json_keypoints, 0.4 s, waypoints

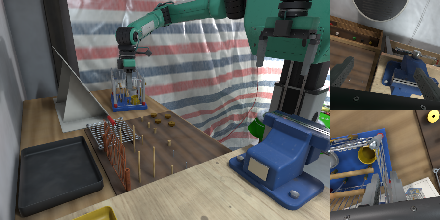R 494 -459 118, 0 0 -100, 35 94 0, 20. L 323 100 283, 0 0 -100, 0 100 0, 110. Base. Camera 911 373 387, -55 -74 -39, -81 59 2
{"right": {"points": [493.9, -458.3, 238.2, 487.1, -477.4, 118.3, 501.1, -440.4, 118.2]}, "left": {"points": [323.4, 99.6, 402.7, 323.1, 164.9, 282.8, 323.1, 34.9, 282.5]}, "base": [0.0, 0.0, 0.000]}

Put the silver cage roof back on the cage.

{"right": {"points": [498.0, -448.0, 317.6, 490.8, -467.3, 197.7, 506.9, -431.2, 197.4]}, "left": {"points": [323.4, 99.7, 402.6, 323.2, 164.9, 282.7, 323.1, 34.9, 282.6]}, "base": [-0.1, 0.0, 0.000]}
